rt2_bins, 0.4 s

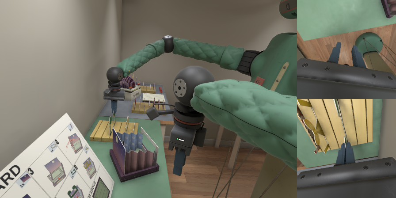R 827 -216 116, 0 0 -100, 100 -3 0, 1. L 577 334 223, 0 0 -100, -43 -90 0, 30. Camera 694 681 519, -6 -94 -33, -100 3 8

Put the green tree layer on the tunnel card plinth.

0 127 129 171 128 128 128 254 128 128 128 128 128 128 185
